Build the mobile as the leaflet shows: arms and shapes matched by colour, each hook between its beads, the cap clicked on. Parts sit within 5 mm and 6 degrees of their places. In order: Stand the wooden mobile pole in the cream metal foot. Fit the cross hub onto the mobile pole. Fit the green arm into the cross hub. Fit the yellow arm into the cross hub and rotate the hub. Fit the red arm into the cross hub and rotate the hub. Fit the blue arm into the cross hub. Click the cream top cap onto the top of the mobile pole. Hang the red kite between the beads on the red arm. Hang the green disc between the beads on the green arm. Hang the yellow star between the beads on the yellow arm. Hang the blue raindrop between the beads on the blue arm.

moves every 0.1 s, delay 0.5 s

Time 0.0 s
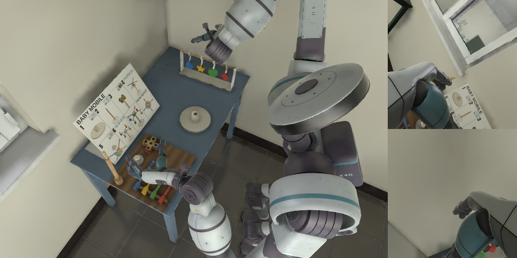C557 R517712515447554565578501563119t521486652i530630654m506630655e599612493 L456735374463514592588475540119t521513652i530370654m506370654e544806270

hold
R500498500e507512514 L500498500e504502508
R500493500e516530534 L500492500e510505523
R501487502e515523532 L500485501e515502533
R501481503500500501500e509503517 L501479502500500501500e516495536
R500474500e507489507 L500474500e512490536
R500472497e506485504 L499473498e508487533
R500474498e505483503 L499473499e506484527
R500477501500500501500e503483503 L500477501e508483521
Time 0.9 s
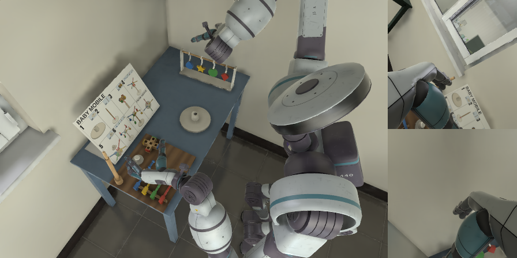C557 R517709515447555565578501563119t521486652i530630654m506630655e604619502 L456732374463514592588475539119t521513652i530370654m506370654e547807278

R500479501e502483504 L500478501e509482518
R501478500e501483504 L500477500e509480516
R501478499e501481503 L501477500500499501500e510479515
R500478500e500481503 L500478499e510479514
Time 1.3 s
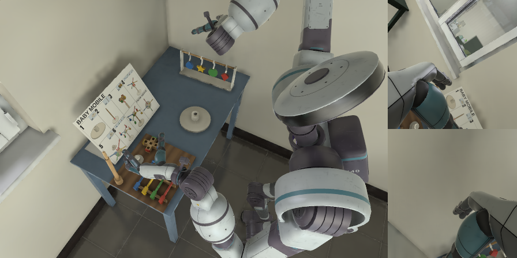C557 R517697514447554565578501563119t521486652i530630654m506630655e607613505 L456720373463513592589475539119t521513652i530370654m506370654e551802291

R500478500e501482503 L500478500e509479515
R500479500e500482503 L500479500e510478514
R500479500e500481503 L500479501e511478516
R500480500e499481503 L500480500e512477516
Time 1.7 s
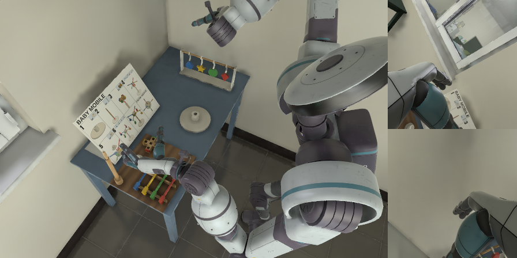C557 R517687515446553565578502563119t521486652i530630654m506630655e608606506 L456710374463513592589476539119t521513652i530370654m506370654e554793298

R500481500e498481503 L500482500e514477517
R499487500e495482503 L500488500500500499500e519478516
R498493500500500499500e492486503 L500494500500500499500e521482516
R498500500e493494502 L499502500500500498500e517491515
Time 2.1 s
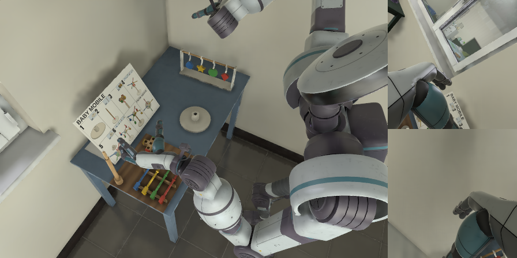C557 R517678515447553565578502563119t521486652i530630654m506630655e608598507 L456701374462513592589476540119t521513652i530370654m506370654e559784304

R499504500 L499506500e508499510
hold
hold
hold
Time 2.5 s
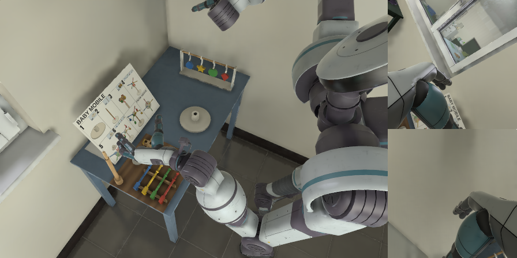C557 R517672515447554566578501562119t521486652i530630654m506630655e606590508 L456695374463513592589476539119t521514652i530370654m506370654e566775311

L501498500
B500502499
B499504497
B499507494
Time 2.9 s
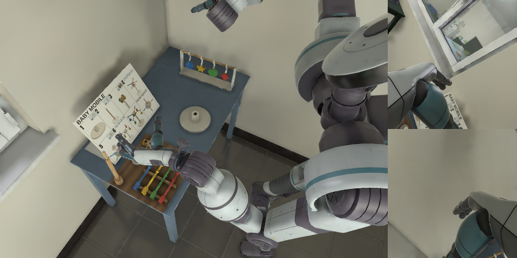C557 R516673515447554566578501562119t521486652i530630654m506630655e605590509 L456697374463514592588474539119t521514652i530370654m506370654e568775313

B498510492
B498514489
B498517487
B497519485
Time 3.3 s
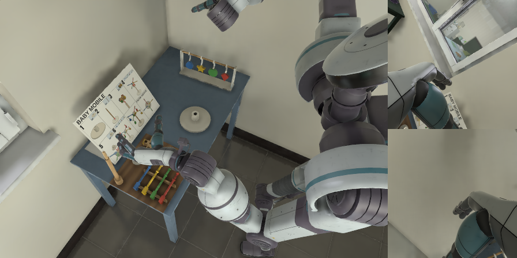C557 R517673515447554566578501562119t521486652i530630654m506630655e606590508 L456696374463514592588474539119t521514652i530370654m506370654e568774313

B497522483
R500499500 B497524481
B496527479
B495529477
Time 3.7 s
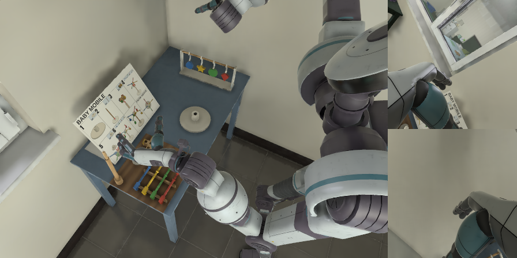C557 R522673512449554567580501560119t521486652i530630654m506630655e611590502 L457696373466514593590474536119t521514652i530370654m506370654e567774309

B496531475
B496533474
B495535473
B495536472
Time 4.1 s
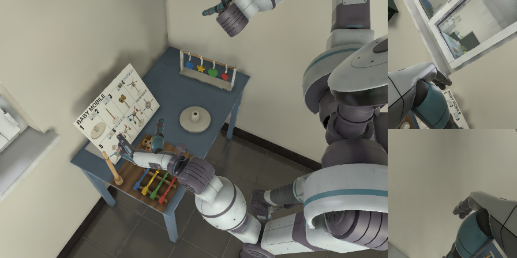C557 R531673506453554570583501555119t521486652i530630654m506630655e619590492 L458696371471514595591474531119t521514652i530370654m506370654e564774301

B495537470
B495539469
B495540469
B495540469
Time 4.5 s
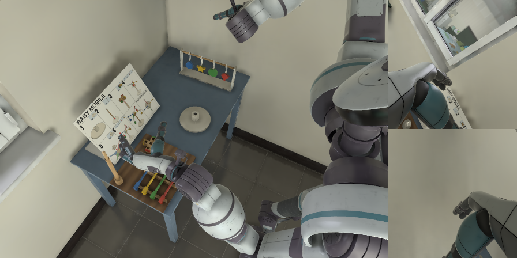C557 R542673498459554573587501549119t521486652i530630654m506630655e629590477 L460696369479514597594474524119t521514652i530370654m506370654e560774291

B495540469
B494540468
B494540468
B495540468
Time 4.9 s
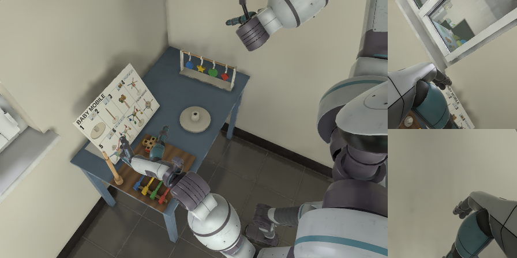C557 R556673487465554577591501541119t521486652i530630654m506630655e640590458 L461696366487514598595474516119t521514652i530370654m506370654e554774280

B495540469
B495539470
B495537471
B495536472
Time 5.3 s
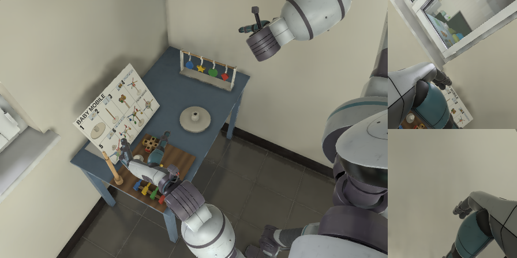C557 R568673475473554580595501532119t521486652i530630654m506630655e649590438 L462696363497514599596474507119t521514652i530370654m506370654e547774268

B495535473
B496533474
B496531475
B496529477
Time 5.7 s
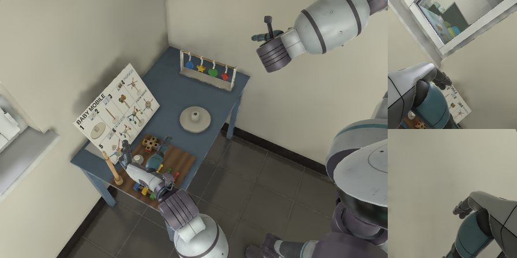C557 R578673461480554582597501523119t521486652i530630654m506630655e656590418 L463696360506514599597474498119t521514652i530370654m506370654e538774258

B496526479
B496524481
B497522483
B497519485
